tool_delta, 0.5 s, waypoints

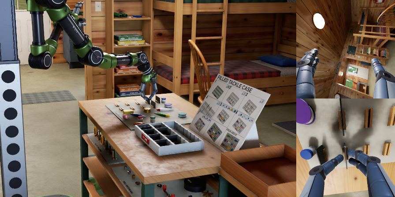R 8 674 2512, -5 100 -1, -93 -5 -37, 10, tips 0 -14 145, 12 13 147, -12 14 146. L -421 240 2963, 35 -29 89, 10 96 27, 126, tips 0 75 145, 12 -74 147, -12 -74 147. Base. Camera 718, 0 26 97, 100 -1 0

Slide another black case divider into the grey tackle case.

R500500500500500500490t500503500i500495499m500493500 L500500500i500500500m500500500 B500500500
